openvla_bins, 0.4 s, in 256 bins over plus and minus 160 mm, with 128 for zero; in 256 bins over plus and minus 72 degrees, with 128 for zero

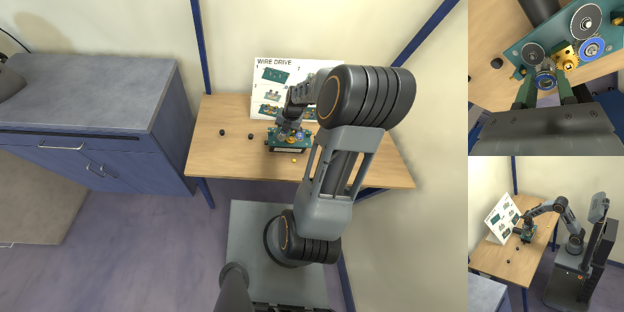R 223 -111 741, 0 50 87, 92 35 -20, 36. Base. Head 5 60. Camera 716, 0 -51 -86

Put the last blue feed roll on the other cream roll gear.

128 131 134 128 128 128 71 128 128 128 128 128
